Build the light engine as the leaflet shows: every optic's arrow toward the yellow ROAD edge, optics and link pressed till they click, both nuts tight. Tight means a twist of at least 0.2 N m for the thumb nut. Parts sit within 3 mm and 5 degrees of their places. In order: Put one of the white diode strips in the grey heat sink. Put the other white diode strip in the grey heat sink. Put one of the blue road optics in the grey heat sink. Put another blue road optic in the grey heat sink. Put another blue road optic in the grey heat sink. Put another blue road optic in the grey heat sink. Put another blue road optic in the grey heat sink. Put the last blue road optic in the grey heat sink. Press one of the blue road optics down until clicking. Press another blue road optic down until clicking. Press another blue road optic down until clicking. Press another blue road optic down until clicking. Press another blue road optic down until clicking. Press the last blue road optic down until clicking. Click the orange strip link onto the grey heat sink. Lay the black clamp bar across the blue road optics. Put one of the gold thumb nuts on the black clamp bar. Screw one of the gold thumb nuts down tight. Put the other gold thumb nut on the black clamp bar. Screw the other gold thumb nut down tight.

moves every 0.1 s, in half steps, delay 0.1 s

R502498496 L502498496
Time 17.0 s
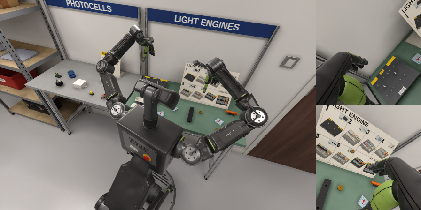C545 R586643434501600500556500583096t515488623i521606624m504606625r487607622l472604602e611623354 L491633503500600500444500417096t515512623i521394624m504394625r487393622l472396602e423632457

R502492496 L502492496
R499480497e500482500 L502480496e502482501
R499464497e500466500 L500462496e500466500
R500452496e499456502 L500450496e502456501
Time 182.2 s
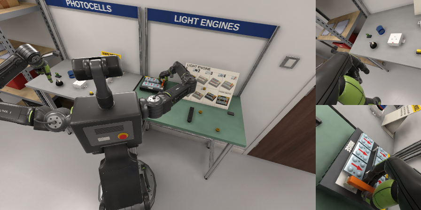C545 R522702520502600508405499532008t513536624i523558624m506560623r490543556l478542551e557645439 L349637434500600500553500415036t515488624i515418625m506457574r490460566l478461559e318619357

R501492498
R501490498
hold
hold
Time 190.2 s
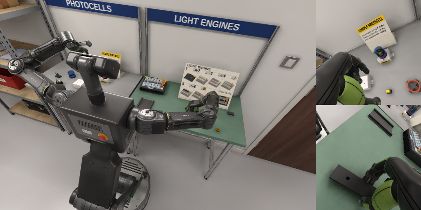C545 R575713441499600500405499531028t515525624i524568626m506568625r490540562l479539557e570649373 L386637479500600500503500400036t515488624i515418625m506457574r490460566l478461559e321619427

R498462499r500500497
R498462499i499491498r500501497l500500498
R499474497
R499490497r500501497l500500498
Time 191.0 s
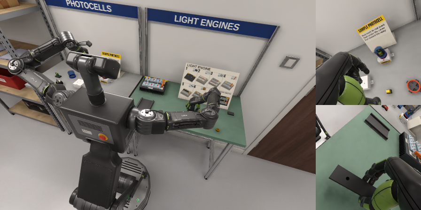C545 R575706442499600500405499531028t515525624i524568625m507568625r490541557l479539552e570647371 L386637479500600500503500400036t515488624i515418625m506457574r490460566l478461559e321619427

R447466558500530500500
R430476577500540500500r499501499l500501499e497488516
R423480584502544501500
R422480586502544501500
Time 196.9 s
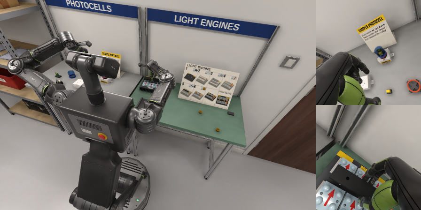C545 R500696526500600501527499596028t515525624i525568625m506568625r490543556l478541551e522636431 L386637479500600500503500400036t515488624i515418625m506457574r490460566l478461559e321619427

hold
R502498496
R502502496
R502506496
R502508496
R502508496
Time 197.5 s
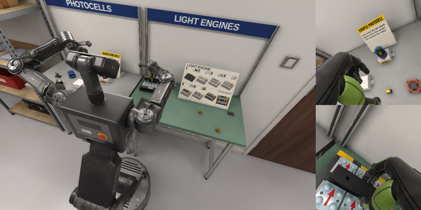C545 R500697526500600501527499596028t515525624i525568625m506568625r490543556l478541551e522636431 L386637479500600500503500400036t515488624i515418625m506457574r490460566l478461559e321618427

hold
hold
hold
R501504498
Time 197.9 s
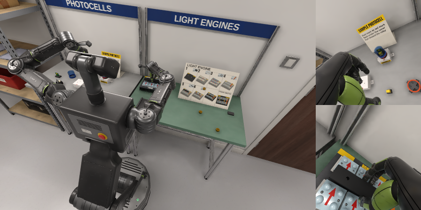C545 R500698526501600501527499596028t515525624i525568625m506568625r490543556l478541551e522637431 L386637479500600500503500400036t515488624i515418625m506457574r490460566l478461559e321618427

R501510498
R499512497
R500508496t501514497i498493498m500494498
R502504496t500505499i499497499m500498499
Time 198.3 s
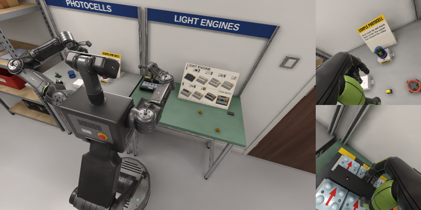C545 R500701526500600501527499596028t515525624i525568625m506568625r490543556l478541551e521638431 L386637479500600500503500400036t515488624i515418625m506457574r490460566l478461559e321618427

Rt500499500i500501500m500501500
Rt500497500i501503500m500503500
Rt500496500i501505500m500505500
hold
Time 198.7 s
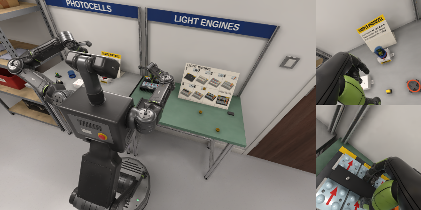C545 R500701526500600501527499596033t515522624i524569625m506570625r490543556l478541551e521639431 L386637479500600500503500400036t515488624i515418625m506457574r490460566l478461559e321618427

Ri500504500m500502500
hold
R502496496i500501500
R502482496i500499500
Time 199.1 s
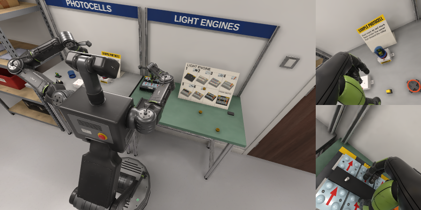C545 R500701526500600501527498596039t515520624i525573625m506573625r490543556l478541551e521639431 L386637479500600500503500400036t515488624i515418625m506457574r490460566l478461559e321618427

R505468493500498500500i500500501r500499502l500499501
R525462478500494500500t500501500i499500500r500498504l500499503
R550464460500490500500r500499503
R572476444500486500500r500499506l501499506e584474451
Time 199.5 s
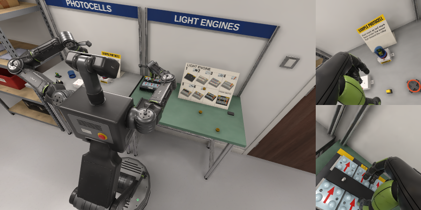C545 R501696525501600501525498597039t515520624i525574626m506573625r490542558l478540552e525636430 L386637479500600500503500400036t515488624i515418625m506457574r490460566l478461559e321618427

R586492432499484502500r500499505l501500504
R592500426499482502500r500500504
R592500428499480502500r500500502l500500502
R590506427498482499500r500500502l500499502e571504426
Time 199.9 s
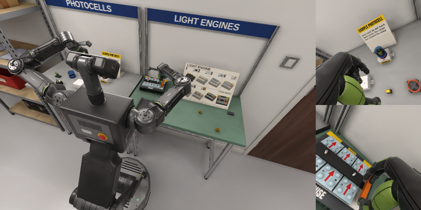C545 R519693511500600502513498599038t515521624i524573625m506573625r490541564l478540557e545632416 L386637479500600500503500400036t515488624i515418625m506457574r490460566l478461559e321619427

R590510427498482499500e562508426
R589510429499482502500e555510421
R590514427499482502500
R590514427498482499500
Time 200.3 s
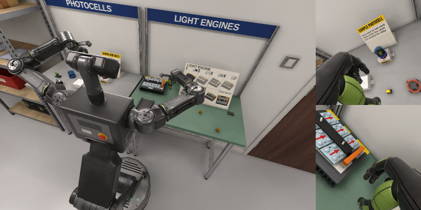C545 R538695496500600501499499600038t515521624i524573625m506573625r490541565l478539559e560634399 L386637479500600500503500400036t515488624i515418625m506457574r490460566l478461559e321619427

R589512429498480499500
R589512429497480501500
R590514427498482499500e520514437
R589514429500482500500e515514444
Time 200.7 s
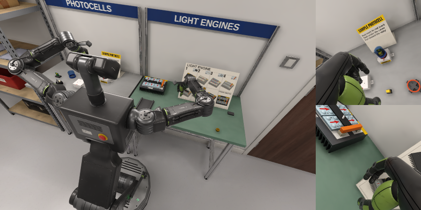C545 R561699479500600500483500599038t515521624i524573625m506573625r490541566l478539559e569639379 L386637479500600500503500400036t515488624i515418625m506457574r490460566l478461559e321619427

R589512429500482500500e512512451
R590514427498480499500
R587512428498480499500
R586512430498482499500
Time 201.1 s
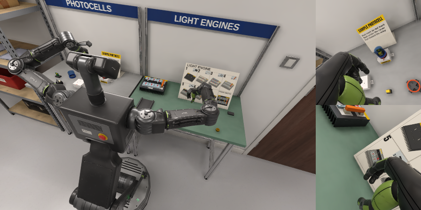C545 R578702465500600500471500596038t515521624i524573625m506573625r490541566l478539559e571641371 L386637479500600500503500400036t515488624i515418625m506457574r490460566l478461559e321619427

R584512431500482500500
R570510443500484500500
R550506458499488497500
R525502478
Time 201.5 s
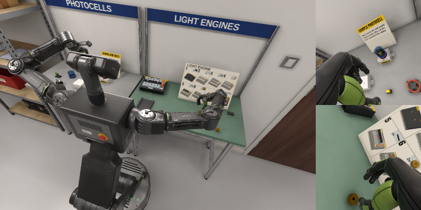C545 R597705450499600500458499591038t515521624i524573625m506573625r490541566l478539559e571645368 L386636479500600500503500400036t515488624i515418625m506457574r490460566l478461559e321619427

R506500492
R499498497500500500500
R498496499
hold
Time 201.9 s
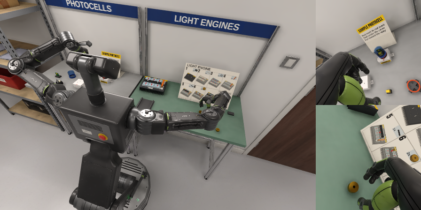C545 R599705449500600500457500590038t515521624i524573625m506573625r490541566l478539559e571645368 L386637479500600500503500400036t515488624i515418625m506457574r490460566l478461559e321619427

hold
hold
R496498500
hold
hold
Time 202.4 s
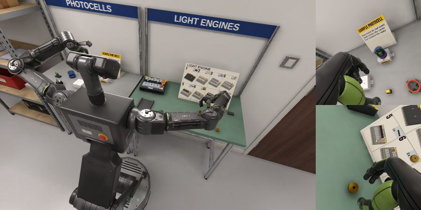C545 R599705449500600500457500590038t515521624i524573625m506573625r490541566l478539559e571645368 L386637479500600500503500400036t515488624i515418625m506457574r490460566l478461559e321619427

hold
R491504496
R483512495
R481514494502500501500
R483516493
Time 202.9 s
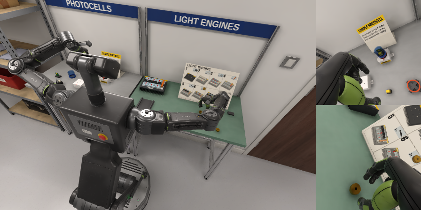C545 R597707449500600500457500590038t515521624i524573625m506573625r490541566l478539559e571645367 L386637479500600500503500400036t515488624i515418625m506457574r490460566l478461559e321619427

R490528493
R496538498e497508507
R498534499
R498524499
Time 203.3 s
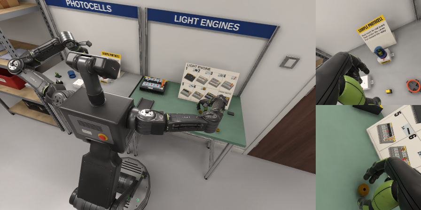C545 R595713448499600501457499590038t515521624i524573625m506573625r490541566l478539559e571647366 L386636479500600500503500400036t515488624i515418625m506457574r490460566l478461559e321619427

R499512497501500498500
hold
hold
hold
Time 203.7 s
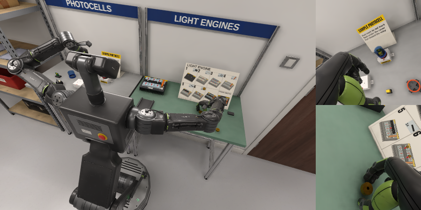C545 R595716448500600501457499590038t515521624i524573625m506573625r490541566l478539559e571648367 L386637479500600500503500400036t515488624i515418625m506457574r490460566l478461559e321618427

R501496498
R499490497t500505500i500495500m500496500
hold
R498492499i500495500m500496500
